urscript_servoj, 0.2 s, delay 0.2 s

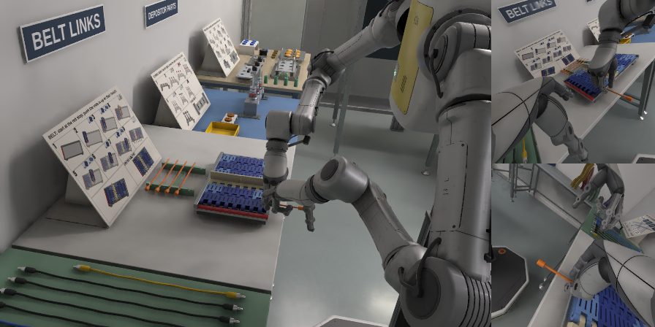R joints 33 46 -80 120 48 -42 -11, 377 -57 49, -4 0 -100, -1 100 0, 5, tips 16 35 135, 17 66 135, 7 46 78, -11 43 71. L joints 3 51 -70 136 -15 -56 71, 333 106 125, 0 -26 -97, -93 36 -10, 104, tips 9 10 133, 26 -110 135, 7 -113 135, -11 -44 71. Torso joints 941. Base. Camera 330 960 729, 13 -87 -48, -98 -18 6
servoj([0.5826, 0.7963, -1.3986, 2.0871, 0.8462, -0.7403, -0.1889]) # right
rq_move(243) # right
set_thumb([0.016, 0.035, 0.135]) # right
set_index([0.017, 0.066, 0.135]) # right
set_middle([0.007, 0.046, 0.078]) # right
set_ring([-0.011, 0.043, 0.071]) # right
servoj([0.0477, 0.8919, -1.2189, 2.3783, -0.2656, -0.9688, 1.2412]) # left
rq_move(0) # left
set_thumb([0.009, 0.010, 0.133]) # left
set_index([0.026, -0.110, 0.135]) # left
set_middle([0.007, -0.113, 0.135]) # left
set_ring([-0.011, -0.044, 0.071]) # left
set_torso([0.941])
set_base([0.000, 0.000, 0.0000])

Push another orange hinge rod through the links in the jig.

servoj([0.4280, 0.8497, -1.3980, 2.2479, 0.6109, -0.8037, -0.0961]) # right
set_index([0.016, 0.066, 0.135]) # right
set_middle([0.007, 0.047, 0.080]) # right
set_thumb([0.009, 0.011, 0.133]) # left
set_index([0.026, -0.113, 0.135]) # left
set_ring([-0.011, -0.043, 0.071]) # left
set_base([0.000, 0.000, 0.0006])
